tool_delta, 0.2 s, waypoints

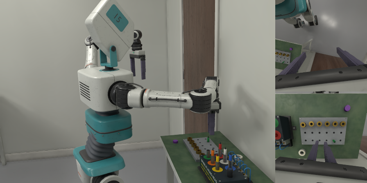R 351 548 1332, -1 100 0, 5 0 100, 22. L -12 308 1732, 0 100 0, -46 0 89, 128. Base. Camera 652, -1 23 97, 100 5 0

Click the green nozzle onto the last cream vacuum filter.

R501545515499500500500 L500500500 B500500500
